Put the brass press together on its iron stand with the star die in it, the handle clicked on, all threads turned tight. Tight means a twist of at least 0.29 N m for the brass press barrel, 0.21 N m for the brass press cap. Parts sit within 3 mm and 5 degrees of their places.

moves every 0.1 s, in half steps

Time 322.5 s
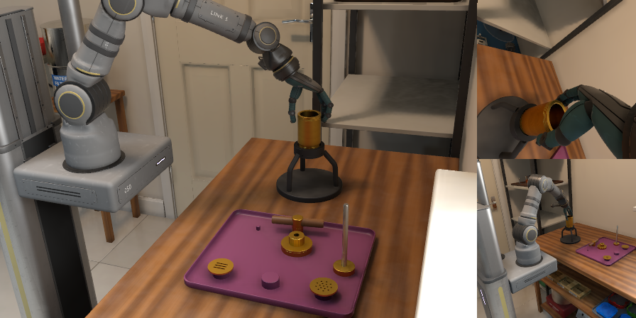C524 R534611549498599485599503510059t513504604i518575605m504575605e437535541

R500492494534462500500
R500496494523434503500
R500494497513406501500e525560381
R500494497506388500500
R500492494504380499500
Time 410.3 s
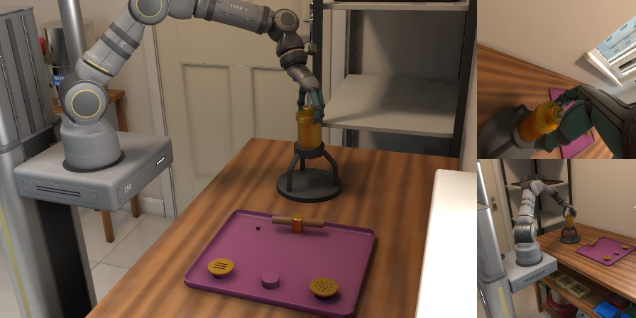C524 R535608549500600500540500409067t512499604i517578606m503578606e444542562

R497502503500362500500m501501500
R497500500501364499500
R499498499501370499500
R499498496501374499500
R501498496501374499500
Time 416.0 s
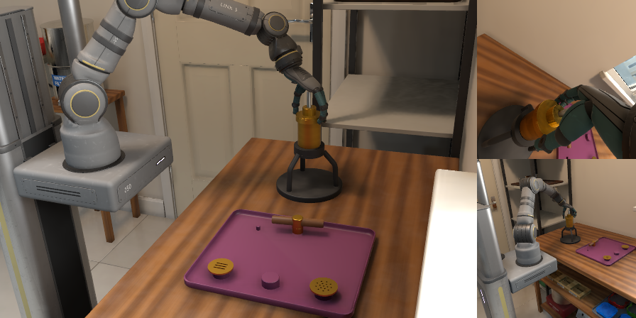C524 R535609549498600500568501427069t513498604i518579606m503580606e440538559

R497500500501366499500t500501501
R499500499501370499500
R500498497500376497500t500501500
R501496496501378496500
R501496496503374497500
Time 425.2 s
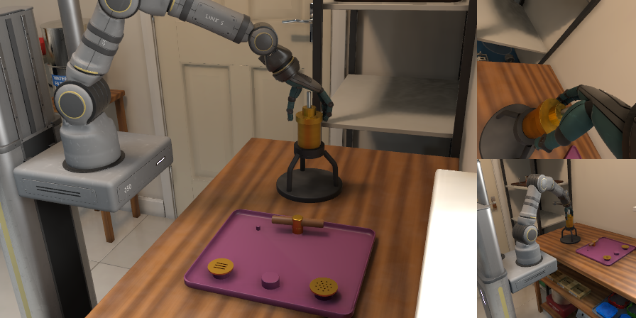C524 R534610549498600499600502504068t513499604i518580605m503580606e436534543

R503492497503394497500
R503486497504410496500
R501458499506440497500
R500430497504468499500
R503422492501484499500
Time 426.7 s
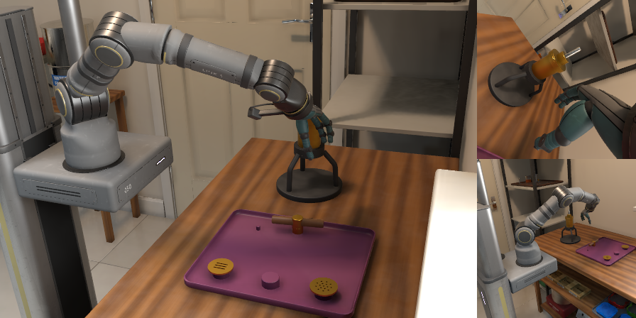C524 R535616513528596493550492586068t513499604i518580605m503580606e438551509

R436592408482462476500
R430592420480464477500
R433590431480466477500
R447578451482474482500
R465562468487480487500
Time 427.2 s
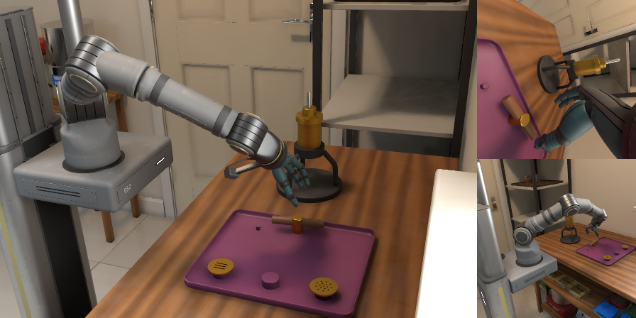C524 R523634498544589489528498596068t513499604i518580605m503580606e429559496

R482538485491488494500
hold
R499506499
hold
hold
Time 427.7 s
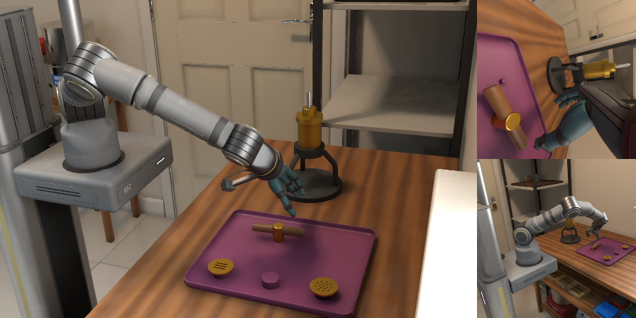C524 R521638497546588489524500597068t513499604i518580605m503580606e428562494

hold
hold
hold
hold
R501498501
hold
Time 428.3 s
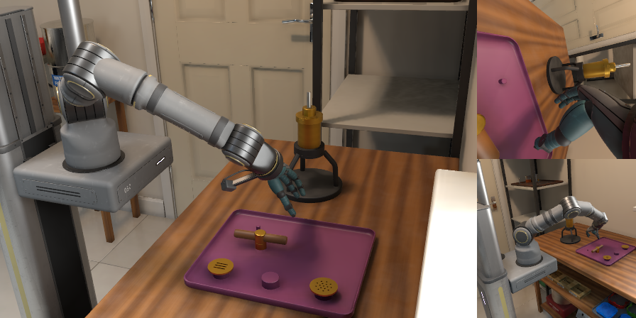C524 R522637497546588489524500597068t513499604i518580605m503580606e428562494

hold
R500500500
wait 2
R484498490500502500500t500507500i500494500m500495499
R465494479500504500500t500512500i500489500m500490499
R440492463500508500500t500504500i500493500m500492500
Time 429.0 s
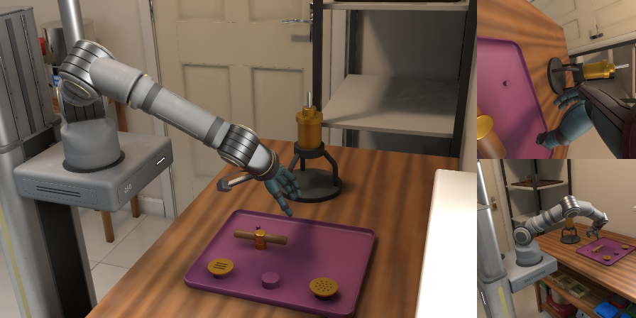C524 R518637495546588488525500597054t513506604i518572605m503573605e426561494

R426490452500508500500t500506500m500498500e433482488
R419492448501510501500t500502500i500498500m500499500
R421496449501508501500m500499500
R436504459501508501500t500509500i499493500m500496500
R453512471t500502500i500498500
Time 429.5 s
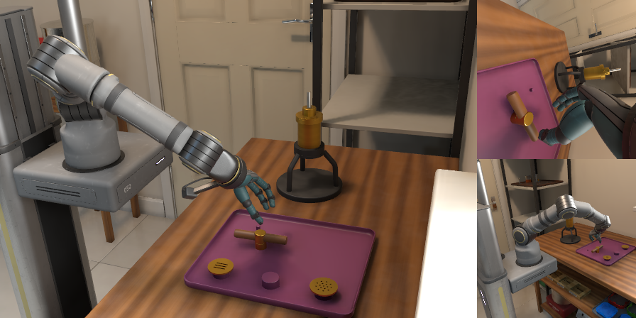C524 R504636486545588486531500595044t513512604i518567605m503570605e413557492

R473510485t500507500i500496500m500498500
Rt500498500i500501500m500499500
Rm500499500
hold
hold
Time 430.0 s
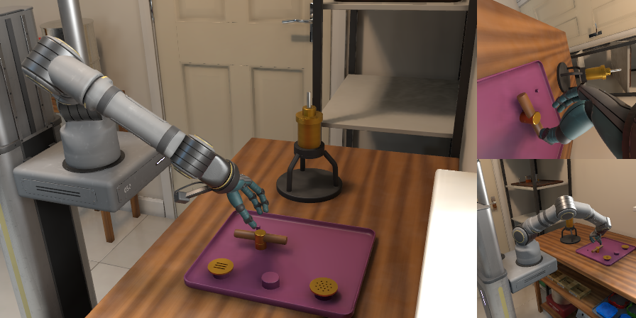C524 R501637484545588486532500595043t513512604i518567605m504568605e411558492

R501516499t500503500i500497500m500497500
R503532497t500504500i500495500m500495500
R503544497t500503500i500498500m500499500
R503546497t500508499i500495499m500498499
R501542499t500501500i500498500m500499500
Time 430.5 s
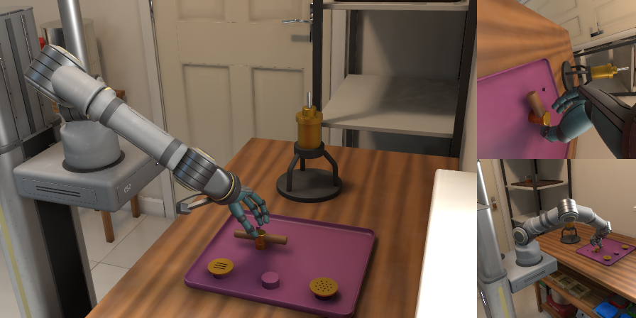C524 R501643484545588486532499595036t513516604i518563605m504565605e412561490

R500536500t500507499i500494499m500497500
R500524500499500501500t500498500i500501500m500499500
Rm500499500
hold
R500500500
hold
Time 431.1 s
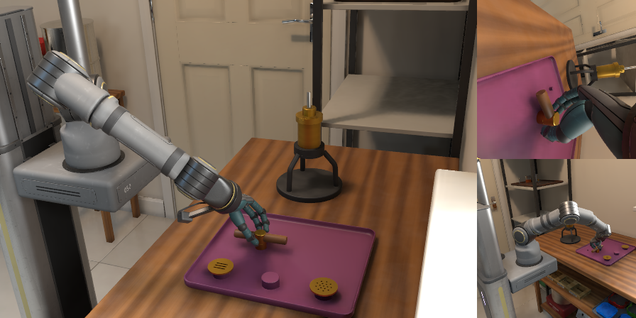C524 R501648484544588485532500595034t513516604i518562605m504563605e413564489

hold
Rt500504500i500496500m500496500
hold
Rm500496500
Rt500503500i500496500m500496500
Rt500503500m500496500
Ri500496500m500496500
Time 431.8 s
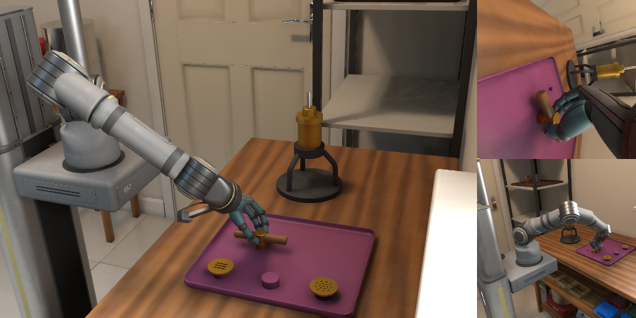C524 R501648484544588485532500595023t513521604i518557605m504557605e413564489

Rt499503500i500496500m500496500
Rt499503500i500496500m500496500
Rt500498500i500496500m500501500
Rt501508498i500496499m500498499
Rt502519494i500490496m500495497
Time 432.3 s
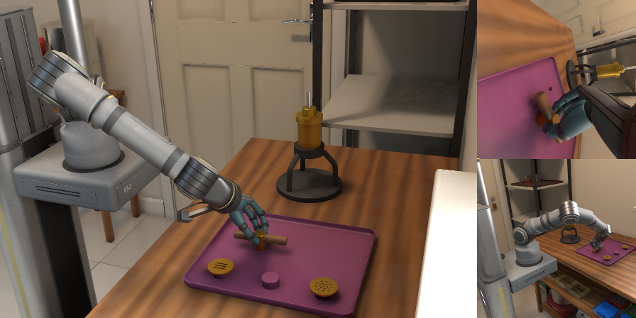C524 R501648484544588485532500595020t513521604i518553605m504554605e413564489

Rt502524492i499488495m500493497
Rt502517495i499491497m500494498
Rt501517495i499490497
Rm500493498
hold
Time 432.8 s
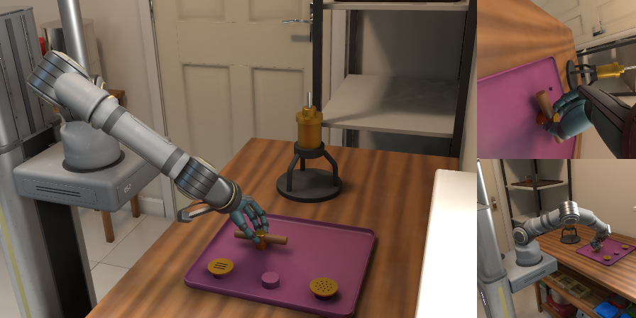C524 R501648484544588485532500595016t513524604i517553605m503554605e413564489

hold
R500492500
R500480500
R503456503500506500500
R509430508500512500500
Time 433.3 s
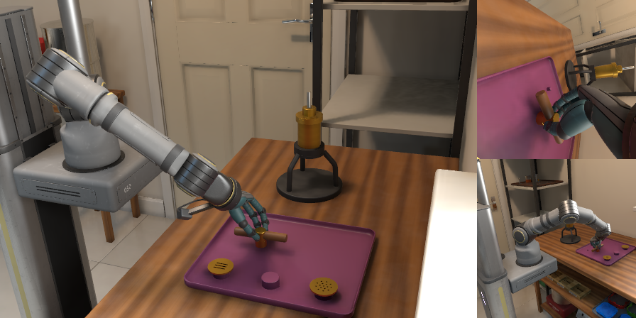C524 R501647484544588485532500595016t513524604i517553605m503554605e413562489

R523404520501520501500
R538388532503524503500t501519493i500487495
R554384548503528503500t502522492i500486495m501492497
R565388559503530503500t502524491i499484494m501491496
R571394568501530501500
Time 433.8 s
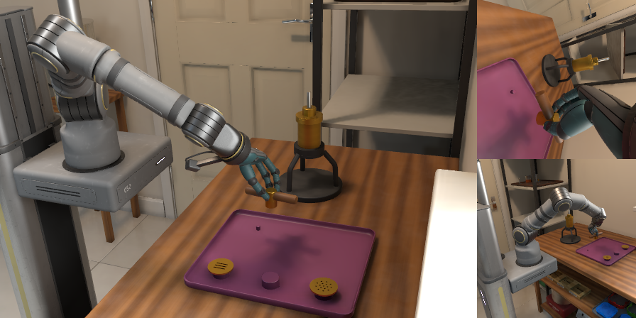C524 R509625490539589479548500588016t513525604i518553605m503554605e414548499

R574400576501530501500i499485494
R574404582501530501500
R571408587500532500500
R568410593500532500500
R563414599499532499500
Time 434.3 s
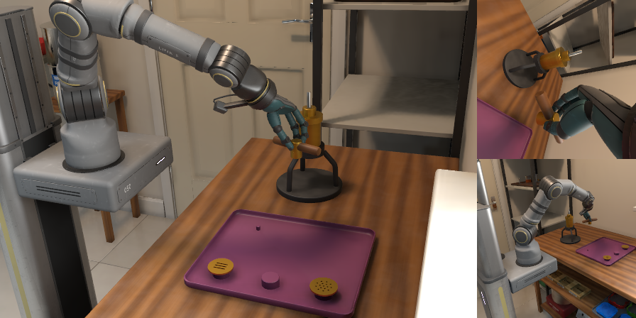C524 R523605507532590471566501575016t513525604i518552605m503553605e421536516

R556416606499530499500
R549418610499530499500
R539422617500530497500
R532426621499532496500
R520432624499532496500
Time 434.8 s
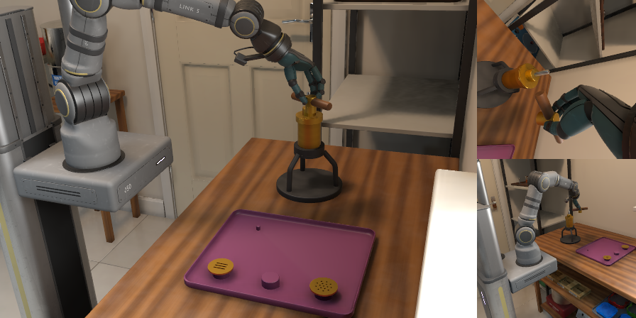C524 R533590529526589464580501560016t513525604i518552605m503553605e425530534

R513438620497530494500
R506454605499524496500
R502470581499518496500
R500484548500512497500
R500492523
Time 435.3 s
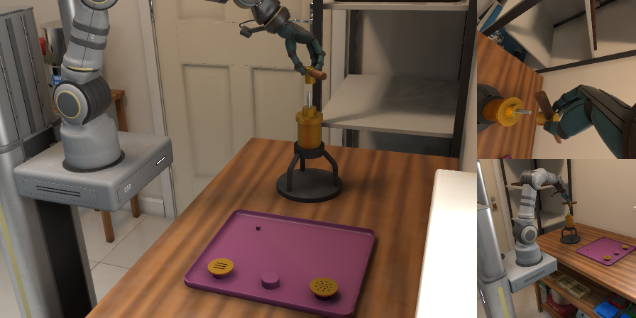C524 R534581549522588458589500546016t513525604i518552605m503553605e425529544

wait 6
R500500497
hold
hold
R499518499504500501500
R499534499508500503500
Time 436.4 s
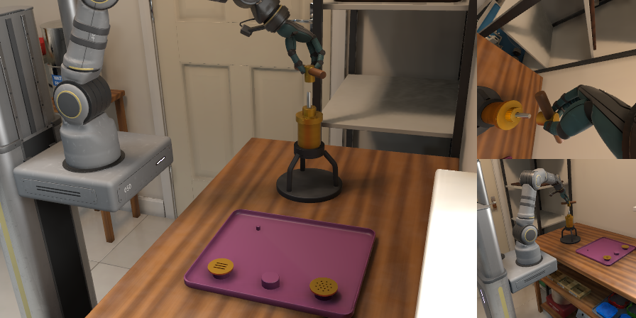C524 R534581550522588458589499545016t513525604i518552605m503553605e425529544

R499540499508500503500
R499534499
R499528499
R499522499
R499514499
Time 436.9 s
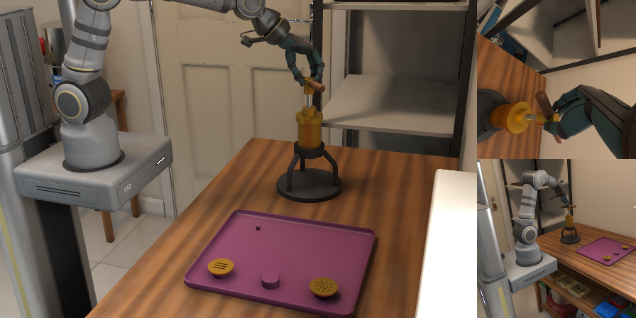C524 R534588550520590462589499545016t513525604i518552605m503553605e426529543

R499508499
hold
hold
hold
R500502497t501519493i499489496m501493497
R500506497t500506498i500496499m500498499
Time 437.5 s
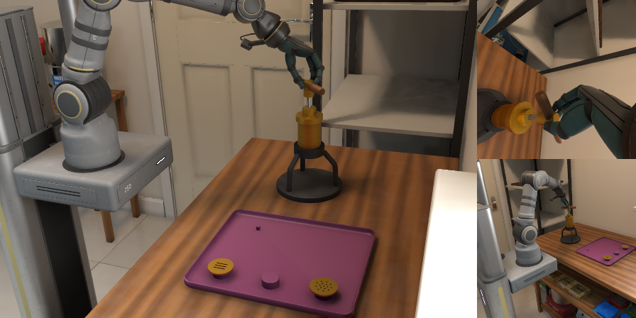C524 R534590550520590462589499545016t513524604i518552605m503553605e426529543

Rt500499500i500501500m500501500
Rt500499500i500501500m500501500
Rt500498500i500502500m500502500
Rt500498500i500502500m500502500
Rt500494500i500506500m500506500
R501502499503500503500t500490500i500511500m500511500
R503510497513500510500t500485500i500516500m500515500
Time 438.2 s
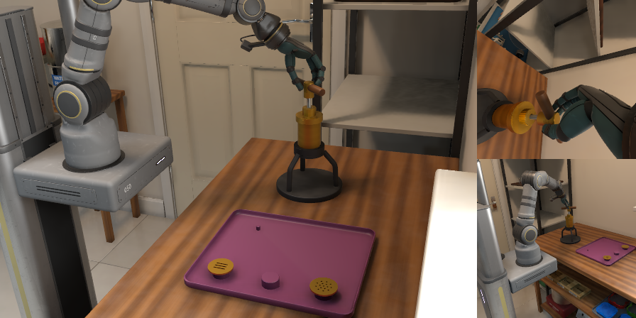C524 R534591550520590462589499545030t513518604i518560605m503561605e426530543

R506520494524502518500t500483500i500518500m500517500
R507526493534502525500t500485500i500515500m500515500
R508532491538502527500t500490500
R506534491538500527500
R504536493535500524500
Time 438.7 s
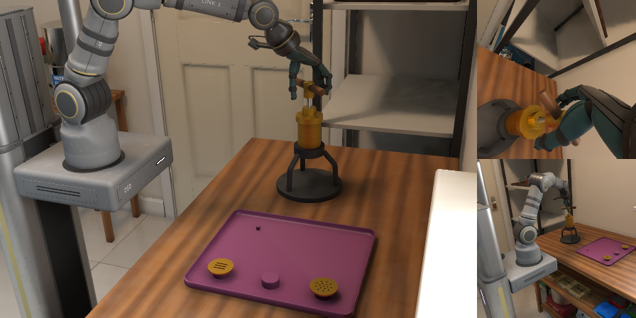C524 R534595550507598479590503544068t513499604i518579605m503580605e433534537

R503536494528500520500i500501500
R503536494518502513500
R501536499
R501536499
R499536499
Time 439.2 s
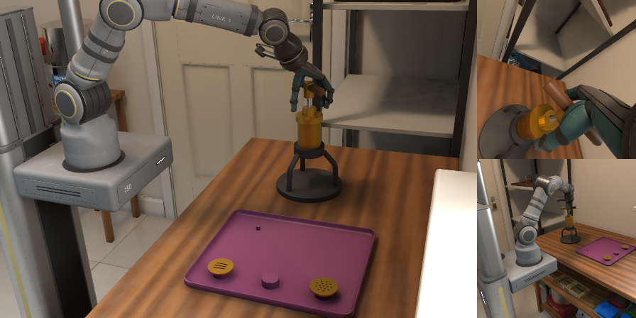C524 R535603550496600494589506544070t513498604i518581605m503581605e438538532

R499534499
R499532499
R500532497
R500532497
hold
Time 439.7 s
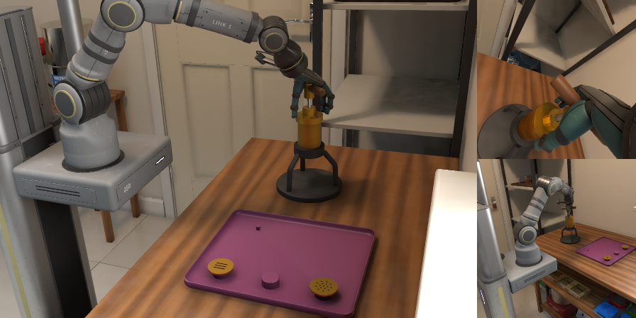C524 R535607550497600494590505544070t513498604i518581605m503581605e439538532

hold
hold
R497508497t500494500i500505500m501505500
R497484497t500490498i500507499m501508500
R497446497t501490498i500506499
R500410497t501494498m500504500
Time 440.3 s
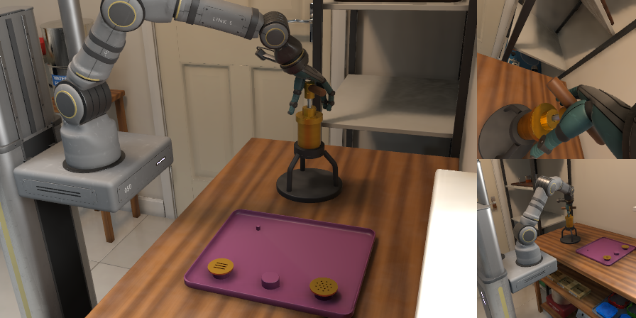C524 R535603549496600494589506544081t513488603i518587605m504588605e439538532

R496384499501500496500t500499500
R494380500503500489500t500502501
R489394497503498477500
R484412499504498467500t500502501
R482434499504498459500
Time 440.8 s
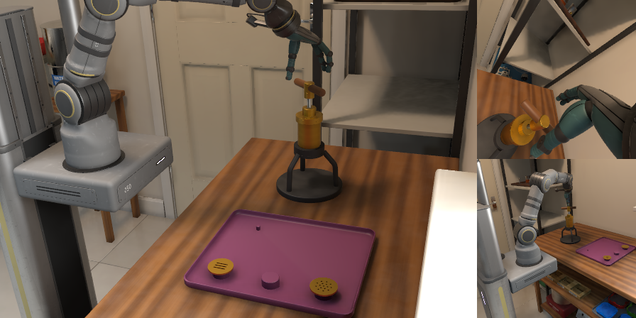C524 R534581550509600496589494545081t513490603i518588604m504588605e431533535

R479446499504498456500
R480454497504498456500
R480458497504500456500
R482462496504500459500
R484468496503500463500
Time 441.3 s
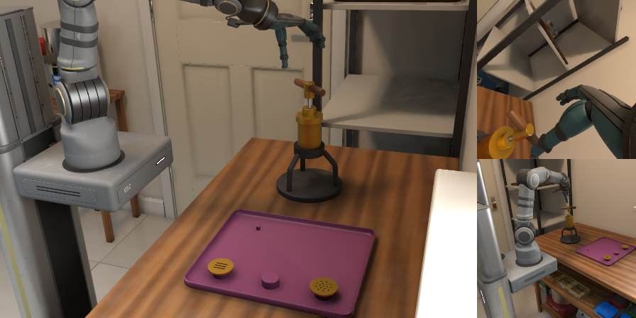C524 R530572550539592500582466545081t513490603i518588604m504588605e416527541

R490478496503500475500
hold
hold
hold
hold
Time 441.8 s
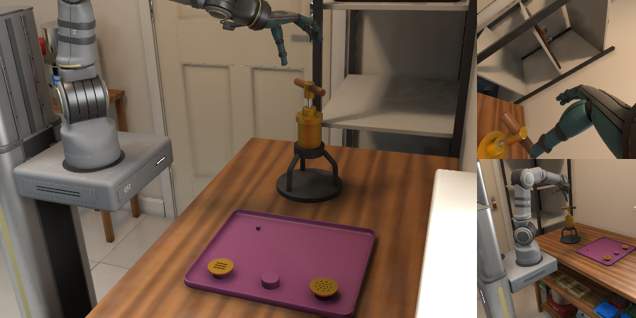C524 R530570549546589500579458545081t513490603i518588604m504588605e412526546

hold
hold
hold
hold
hold
